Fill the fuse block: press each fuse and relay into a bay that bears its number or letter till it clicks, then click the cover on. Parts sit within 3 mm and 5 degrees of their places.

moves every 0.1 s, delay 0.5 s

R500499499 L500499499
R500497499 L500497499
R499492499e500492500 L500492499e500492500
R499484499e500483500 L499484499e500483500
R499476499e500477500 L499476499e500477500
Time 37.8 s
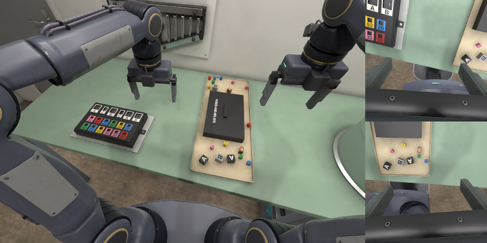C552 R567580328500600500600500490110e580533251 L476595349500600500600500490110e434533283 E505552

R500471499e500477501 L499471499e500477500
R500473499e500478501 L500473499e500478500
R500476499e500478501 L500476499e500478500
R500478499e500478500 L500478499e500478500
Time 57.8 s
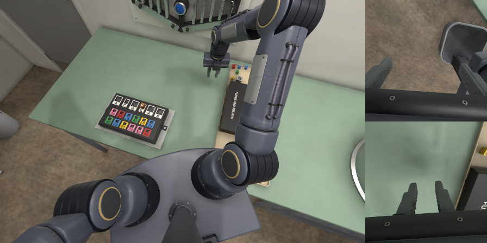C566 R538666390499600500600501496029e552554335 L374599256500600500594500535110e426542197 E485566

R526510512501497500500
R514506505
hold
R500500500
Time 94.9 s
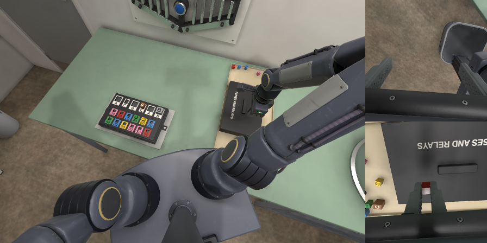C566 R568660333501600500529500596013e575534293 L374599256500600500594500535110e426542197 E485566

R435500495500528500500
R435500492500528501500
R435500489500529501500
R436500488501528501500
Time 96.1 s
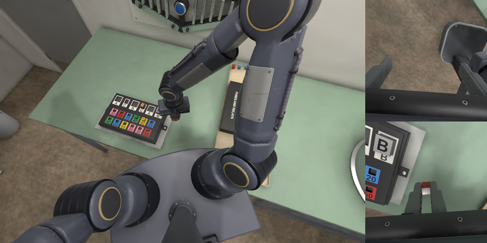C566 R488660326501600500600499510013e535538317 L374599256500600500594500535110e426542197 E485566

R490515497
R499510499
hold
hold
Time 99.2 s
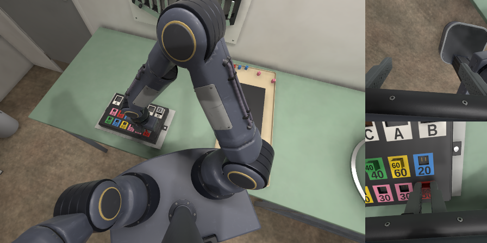C566 R460671317500600500595500468013e503547313 L374599256500600500594500535110e426542197 E485566

hold
hold
R501500500
R501498500
R501485500
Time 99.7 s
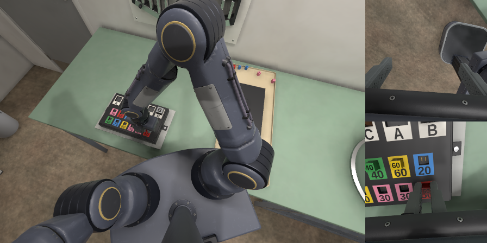C566 R460671317500600500595500468020e502547313 L374599256500600500594500535110e426542197 E485566

R503472501500499500500
R511469504500497500500
R522476509500493500500
R538486517500488500500e540491510
R553495524500483500500
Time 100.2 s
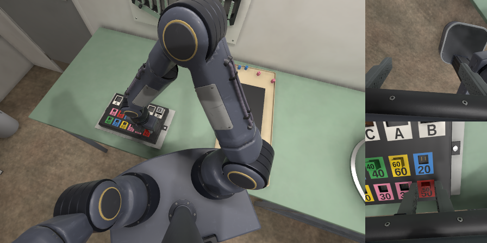C566 R460670317500600500595500468027e503546313 L374599256500600500594500535110e426542197 E485566

R562502528500481500500
R562504528500480500500
R561504528500480499500
R562504528500480499500
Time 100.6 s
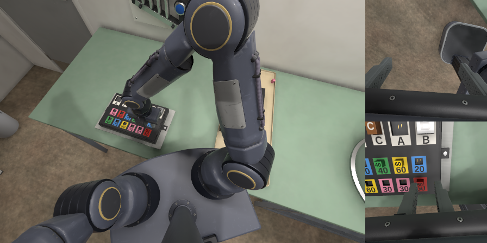C566 R465659320500600500597500475027e513540312 L374599256500600500594500535110e426542197 E485566

R563505529500480500500
R561505528500480500500
R561505528500480499500
R561505527501480499500
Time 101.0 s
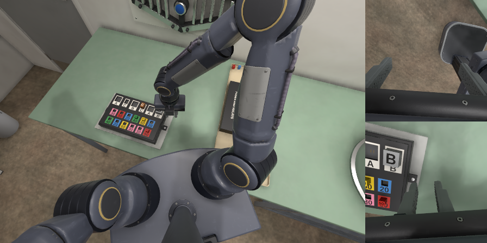C566 R489659331499600500600501501027e533538317 L374599256500600500594500535110e426542197 E485566

R562505528501480500500
R561504528500479500500
R561504528500479499500
R562505529500479499500e532513499
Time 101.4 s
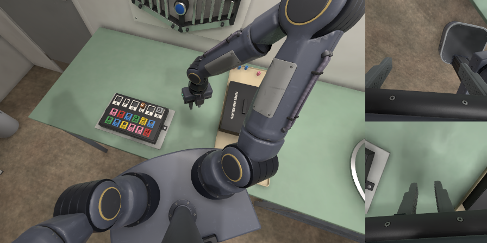C566 R515661343499600499596501530027e552539318 L374599256500600500594500535110e426542197 E485566

R560505528500480500500
R563505528501480500500
R561505528501480500500
R560505527500480499500
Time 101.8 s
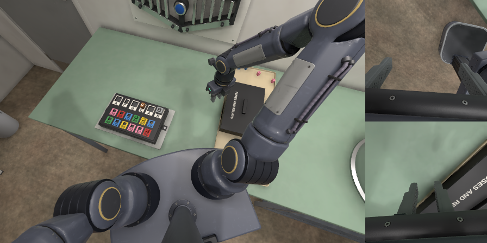C566 R540663355499600499583501556027e566542317 L374599256500600500594500535110e426542197 E485566

R562505528500479499500
R562504528501479500500
R561504528501480500500
R559505528501480500500
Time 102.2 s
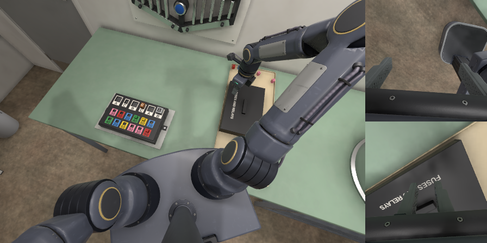C566 R565666366500600500564500576027e579548316 L374599256500600500594500535110e425542197 E485566

R559506528500480499500
R558508527500480499500
R546510521501484499500
R532510514501489500500
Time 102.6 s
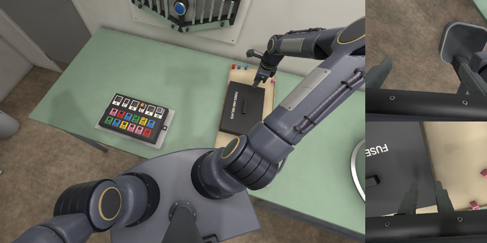C566 R591668378499600500540501592027e589557318 L374599256500600500594500535110e425542197 E485566

R515506507
hold
R500499500
hold
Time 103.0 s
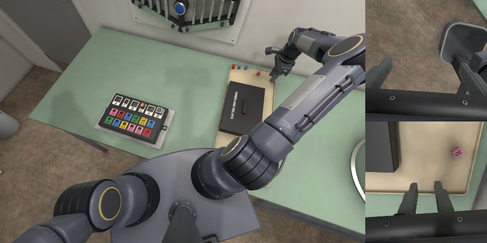C566 R614671389500600499513501599027e597572322 L374599256500600500594500535110e425542196 E485566

hold
hold
hold
R498499499
hold
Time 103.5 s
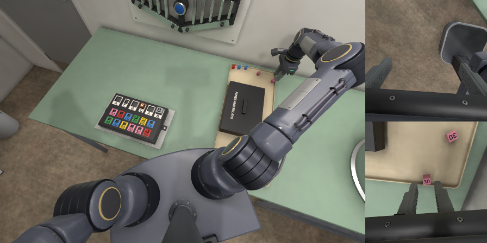C566 R620673392500600500507500600027e600580325 L374599256500600500594500535110e425542197 E485566

R498498499
hold
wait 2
R500506500
R501512500
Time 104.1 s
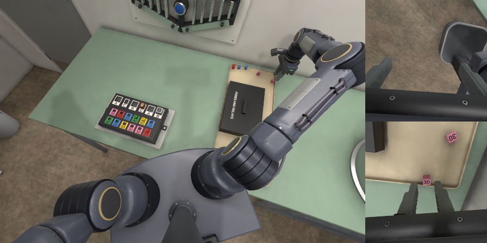C566 R620673392500600500507500600027e599580325 L374599256500600500594500535110e425542197 E485566

R501516500
R500514500e503511502
R500511499e503509501
R500506499e502505500
R500501499
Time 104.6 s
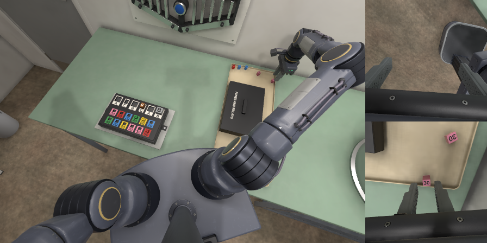C566 R620675392500600500507500600027e599580325 L374599256500600500594500535110e425542197 E485566

hold
hold
hold
R500499500500500500473
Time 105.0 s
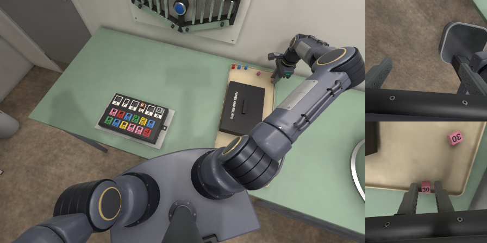C566 R620680392500600500507500600027e600585326 L374599256500600500594500535110e425542196 E485566

hold
hold
hold
hold
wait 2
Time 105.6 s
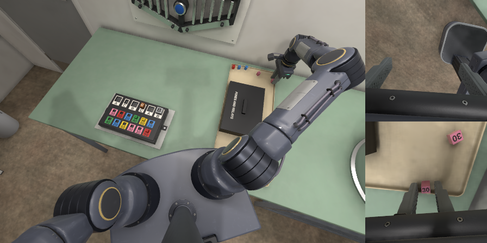C566 R620681393500600500507500600027e600585326 L374599256500600500594500535110e425542197 E485566

hold
R500491499
R500477499
R495462497500502499500
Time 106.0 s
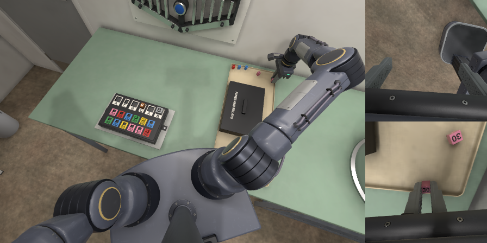C566 R620681393500600500507500600013e600585326 L374599256500600500594500535110e425542197 E485566

R486452493500504500500
R471457487500508500500
R456472480500513500500
R444486475500517500500
R439495473500519501500
R439498474500519501500
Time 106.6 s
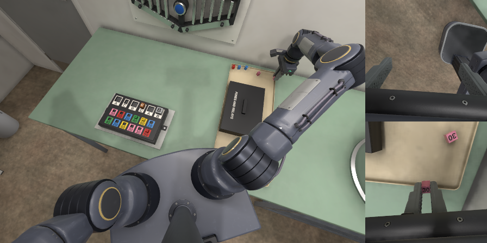C566 R619673392500600500508500600013e599580325 L374599256500600500594500535110e425542196 E485566

R440500474499518501500e482477493
R440500474499518500500e481480494
R441499474500518500500
R440499474500519500500
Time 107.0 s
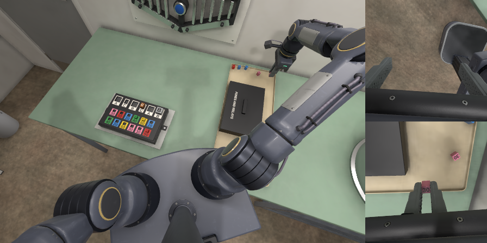C566 R603660385501600500524499597013e594562318 L374599256500600500594500535110e425542197 E485566

R440499474500519501500
R441500474500519501500
R439500473500519501500
R440499474499519500500
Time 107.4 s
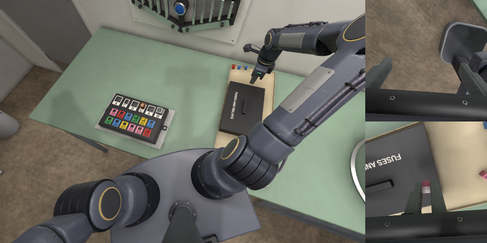C566 R579660375500600500549500587013e585552315 L374599256500600500594500535110e425542197 E485566

R440499474499519500500
R441500474500519500500
R442500474500518501500
R440500473500519501500e468498511
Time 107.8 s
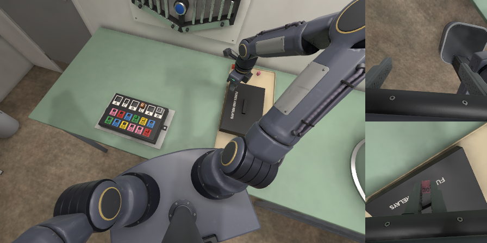C566 R554660364500600500570500571013e576545314 L374599256500600500594500535110e426542197 E485566

R441499474500519501500
R440499474500519501500
R440499474500519500500
R440500474500519500500
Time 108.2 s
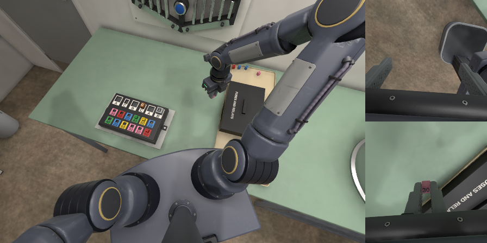C566 R530660354501600500586499551013e564541317 L374599256500600500594500535110e426542197 E485566

R440500474500519501500
R441500474500519501500
R442499474500519501500
R442500474500518501500e455508493
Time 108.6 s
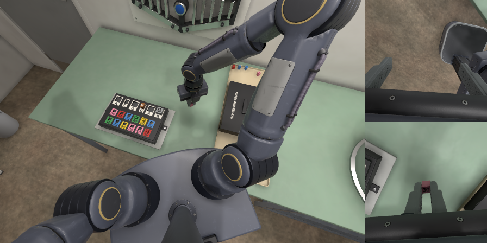C566 R505660343500600500596500527013e549541321 L374599256500600500594500535110e426542197 E485566

R442502475500518501500
R449507477500516501500
R460514482500513501500
R477517489500508501500
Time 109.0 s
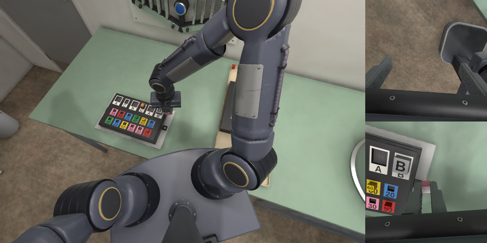C566 R480660332501600500600499500013e528541321 L374599256500600500594500535110e426542197 E485566

R491515496
R499509499
R501504500500500500500
hold
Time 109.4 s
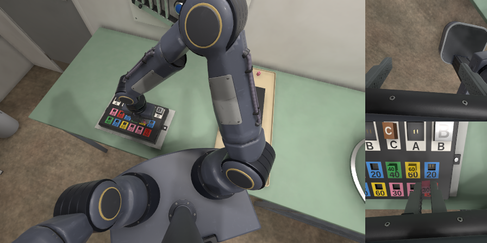C566 R456661322500600500597500475013e509545317 L374599256500600500594500535110e426542197 E485566

hold
hold
hold
hold
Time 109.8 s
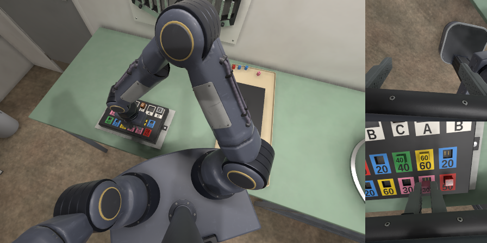C566 R450667320500600500595500468013e501549316 L374599256500600500594500535110e426542197 E485566

R503500499
hold
hold
R501499500
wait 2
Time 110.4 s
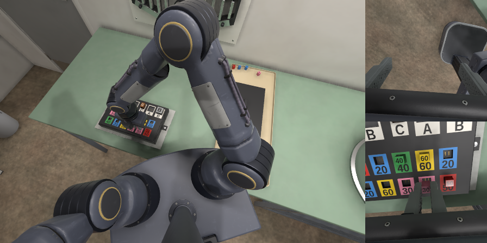C566 R450668320500600500595500468013e501549316 L374599256500600500594500535110e426542197 E485566

R501501500
R501502501
R501503501
R501504501
R502508500
R501511500
R501514500
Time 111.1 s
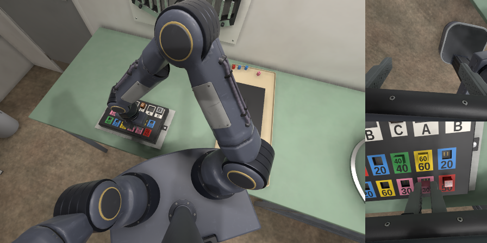C566 R451668320500600500595500468013e501549316 L374599256500600500594500535110e426542197 E485566

R501516500
R501515500
hold
R502508500
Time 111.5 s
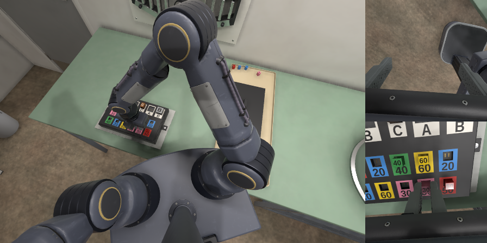C566 R450670320500600500595500468013e500551317 L374599256500600500594500535110e426542197 E485566

R502500500
R502498500
hold
hold
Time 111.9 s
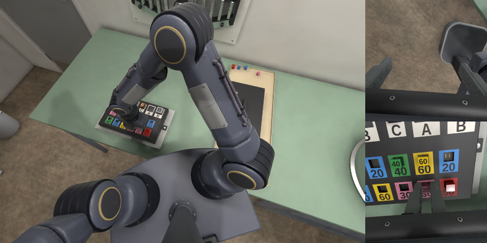C566 R450671320500600500595500468013e498551317 L374599256500600500594500535110e425542197 E485566

hold
R501498500500500500514
hold
hold
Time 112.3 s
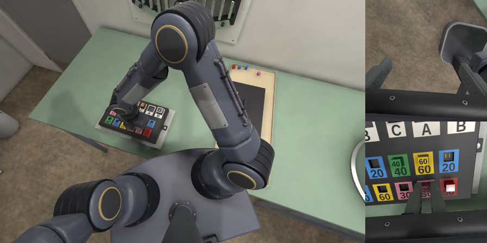C566 R451671320500600500595500468013e499551316 L374599256500600500594500535110e426542197 E485566

hold
hold
hold
R501498499
R501487499
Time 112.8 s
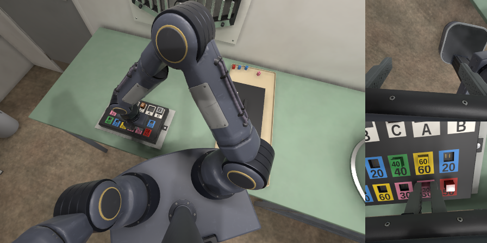C566 R451671320500600500595500468013e499551316 L374599256500600500594500535110e426542197 E485566

R502474500
R507469504
R515473509500501500500e526486502
R530484519500502500500
R544494530500504500500
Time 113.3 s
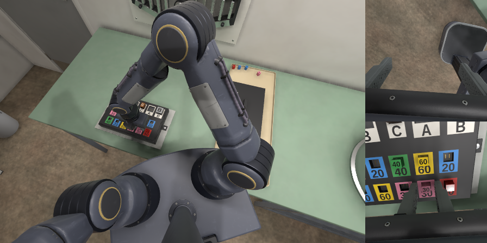C566 R451671320500600500595500468027e500551316 L374599256500600500594500535110e426542197 E485566

R553500536500504500500
R553503536500504500500
R553505536500504500500
R554505536500505500500
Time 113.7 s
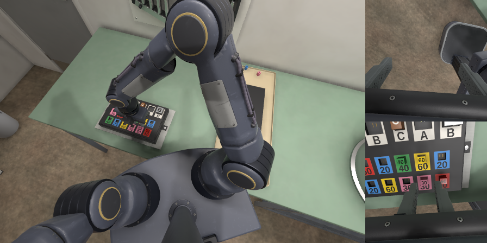C566 R453660322500600500595500468027e508545315 L374599256500600500594500535110e426542197 E485566

R554504535500505500500
R553504535500504500500e535504509
R554505536500504499500e534506509
R554505537501504499500e532506508
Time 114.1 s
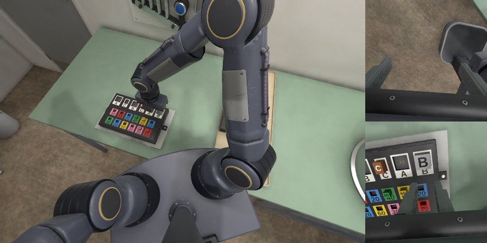C566 R472659335500600500593500463027e522542319 L374599256500600500594500535110e426542197 E485566

R554505537501505500500
R553504536500504500500
R553504536500504500500
R552505535500504500500
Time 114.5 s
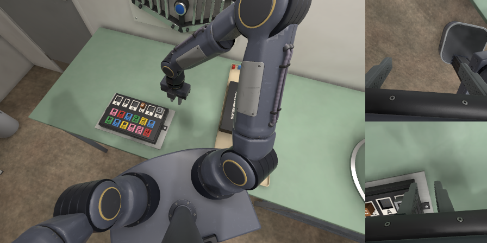C566 R494661350499600499590500457027e537542323 L374599256500600500594500535110e426542197 E485566

R553505535501505500500
R553505535501505499500
R552504535500504499500
R553505536500504500500
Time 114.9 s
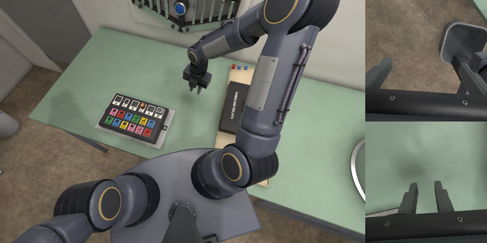C566 R516663365500600500587500451027e550545327 L374599256500600500594500535110e426542197 E485566

R553504536501504500500
R554505535501504500500e522525512
R553504535500504500500e520529513
R553505536500505500500e517532514
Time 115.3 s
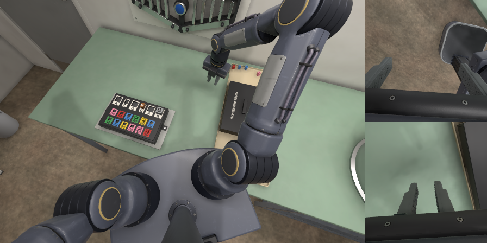C566 R537665380500600500584500446027e559551330 L374599256500600500594500535110e426542197 E485566

R552506536501505499500e515536516
R550507534501504499500
R540509527501503500500
R527510518501502500500
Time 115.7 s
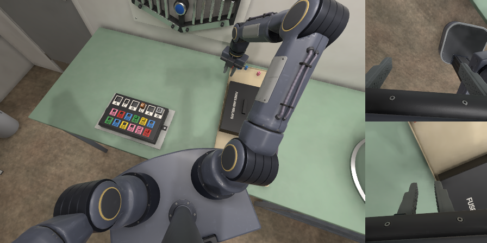C566 R559667395500600500581500441027e568560335 L374599256500600500594500535110e426542196 E485566

R515507509
hold
hold
hold
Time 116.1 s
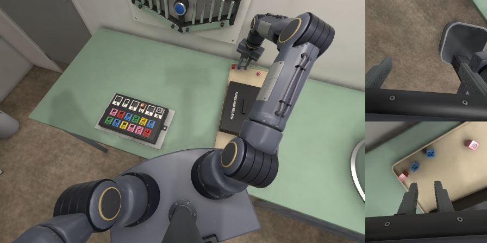C566 R580670410500600499577500436027e574575341 L374599256500600500594500535110e426542196 E485566

hold
hold
R499499500
R498499500
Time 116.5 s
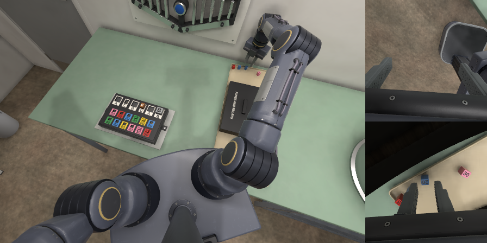C566 R588673415500600500576500435027e576583344 L374599256500600500594500535110e426542196 E485566

hold
hold
hold
R500505499500501500500
R501511500500502500500
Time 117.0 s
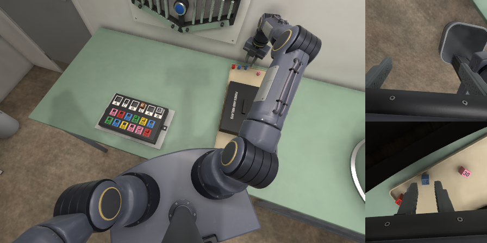C566 R588673415500600500576500435027e576583344 L374599256500600500594500535110e426542196 E485566

R501515500
R501514500
R500510499
R500506499
hold
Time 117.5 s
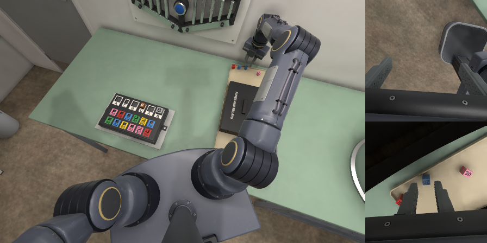C566 R587675415500600500575500434027e575583344 L374599256500600500594500535110e426542196 E485566

hold
hold
R500499499500500500473
hold
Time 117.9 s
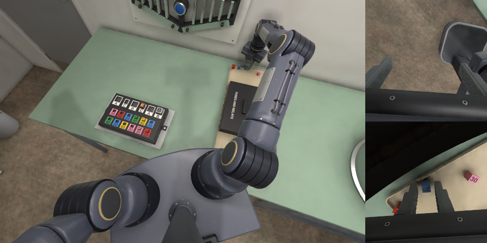C566 R588680415500600500575500433027e575588345 L374599256500600500594500535110e426542196 E485566

hold
hold
hold
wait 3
R500491499
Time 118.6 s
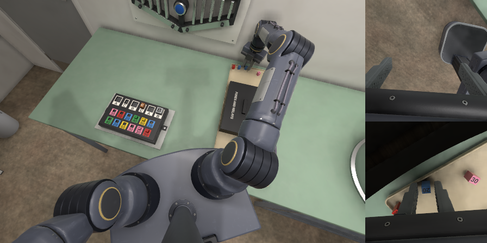C566 R588681415500600500575500433023e575588346 L374599256500600500594500535110e426542196 E485566

R500477499
R495461497500497500500
R487452492500491500500
R472457485500482500500
R457471477500472500500
R446487471499465500500
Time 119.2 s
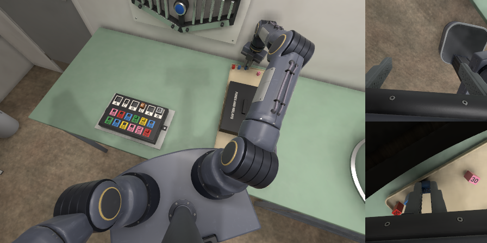C566 R588680415500600500575500433013e575587345 L374599256500600500594500535110e426542196 E485566

R443495469500462500500
R442498469500461500500e493478488
R443499469500461500500
R442499469499461500500
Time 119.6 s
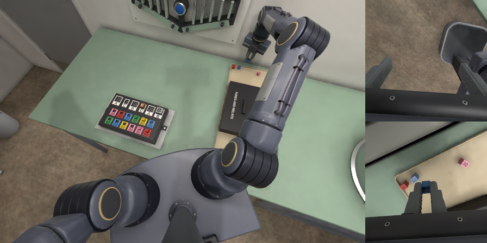C566 R582663412500600500582500443013e574573340 L374599256500600500594500535110e426542196 E485566

R444499470499463500500
R444500470499463501500
R443500470500462501500
R443499470500462500500
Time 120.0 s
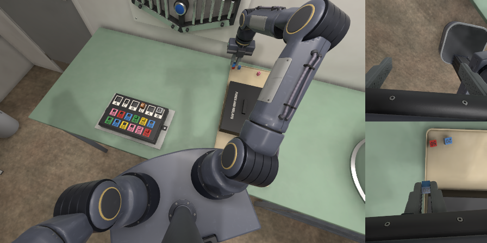C566 R560660401500600500600500492013e570561334 L374599256500600500594500535110e426542197 E485566

R442499469500461500500
R443499469500462500500e483502506
R443499469500462501500
R444500469499462501500
